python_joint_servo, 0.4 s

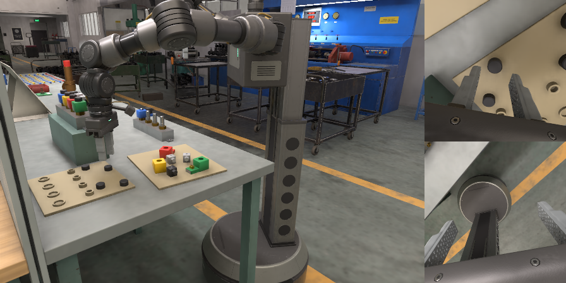R joints 127 34 -85 142 -79 38 -156, 335 -194 1163, 0 0 -100, 0 -100 0, 110. L joints 98 37 -122 68 -67 16 -73, 607 421 913, -1 0 -100, 26 96 0, 40. Torso joints 761. Base. Camera 394 1306 1253, -12 -94 -33, -99 13 0
right.servo_j([2.218, 0.585, -1.491, 2.482, -1.370, 0.666, -2.723])
right.gripper.move(0.110)
left.servo_j([1.714, 0.650, -2.134, 1.183, -1.171, 0.284, -1.281])
left.gripper.move(0.040)
torso.move(0.761)
base.move(0.000, 0.000, 0.000)

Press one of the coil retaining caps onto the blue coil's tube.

right.servo_j([2.218, 0.585, -1.492, 2.481, -1.370, 0.667, -2.724])
left.servo_j([1.697, 0.646, -2.135, 1.176, -1.156, 0.275, -1.284])
